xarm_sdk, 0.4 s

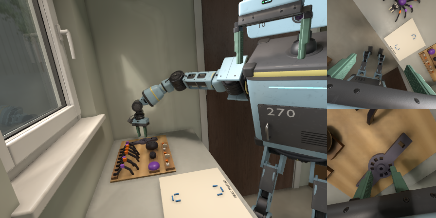R 227 -808 822, 0 0 -100, 33 -95 0, 40. L 431 -33 1272, 0 0 -100, 0 -100 0, 110. Base. Camera 888 70 1290, -69 -68 -27, -67 73 -12
right.set_servo_cartesian([226.6, -807.6, 821.9, -179.9, 0.1, 19.0])
right.set_gripper_position(308)
left.set_servo_cartesian([430.5, -32.9, 1271.8, -180.0, 0.0, 0.1])
left.set_gripper_position(850)
base.move(0.0, 0.0, 0.0)

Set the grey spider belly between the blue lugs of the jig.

right.set_servo_cartesian([226.5, -806.7, 794.6, -179.8, 0.1, 18.6])
left.set_servo_cartesian([430.7, -33.2, 1271.7, -179.9, 0.0, 0.1])
